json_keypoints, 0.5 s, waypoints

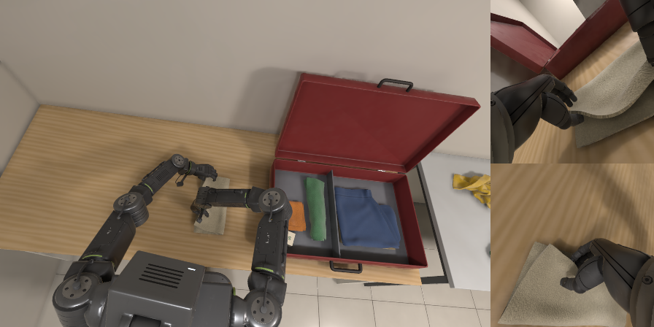R 419 -15 820, -16 -43 -89, 30 83 -46, 26, tips 13 20 104, 17 60 105, 4 57 105, -10 58 102, -23 59 92. L 590 -20 819, 3 -31 -95, -10 95 -31, 24, tips 13 -21 105, 18 -58 104, 4 -56 105, -11 -55 102, -24 -56 92. Base. Camera 112 -88 1965, 45 -7 -89, 7 -99 12
{"right": {"points": [438.1, 37.1, 926.3, 412.2, -34.0, 830.3, 426.1, 4.5, 809.1], "thumb": [13.0, 20.1, 104.5], "index": [17.3, 60.2, 104.8], "middle": [3.5, 57.4, 104.5], "ring": [-10.3, 57.6, 102.4], "little": [-23.1, 59.2, 92.1]}, "left": {"points": [586.3, 16.3, 933.5, 588.0, 0.3, 812.6, 592.3, -41.3, 826.2], "thumb": [12.6, -20.7, 104.7], "index": [17.7, -58.5, 104.4], "middle": [3.7, -56.1, 105.3], "ring": [-10.8, -55.2, 102.1], "little": [-23.6, -56.0, 92.1]}, "base": [0.0, 0.0, 0.000]}

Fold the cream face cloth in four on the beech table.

{"right": {"points": [439.4, 49.8, 937.3, 411.3, -27.3, 842.7, 433.6, 34.1, 813.2], "thumb": [12.6, 6.4, 104.5], "index": [17.6, 72.3, 105.1], "middle": [3.6, 72.4, 105.2], "ring": [-10.4, 72.8, 102.4], "little": [-23.1, 73.4, 92.1]}, "left": {"points": [587.9, 32.0, 940.3, 587.9, 29.8, 815.4, 594.9, -36.7, 836.1], "thumb": [12.6, -6.5, 104.3], "index": [17.7, -71.5, 105.0], "middle": [3.4, -72.2, 105.2], "ring": [-10.8, -72.3, 102.3], "little": [-23.2, -73.0, 92.2]}, "base": [0.0, -0.1, 0.000]}
